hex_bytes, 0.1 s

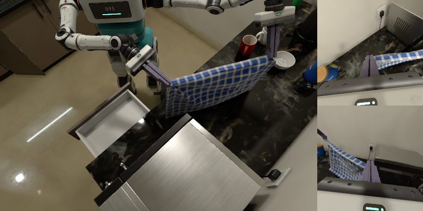R -23 663 428, 73 27 -62, -65 0 -76, 2. L 401 659 537, 13 80 -59, -98 0 -22, 2. Camera 1900, -8 89 44, 100 9 0

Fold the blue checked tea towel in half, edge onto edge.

86A777761800800800FFF7D37E27288077EB7F7FFF
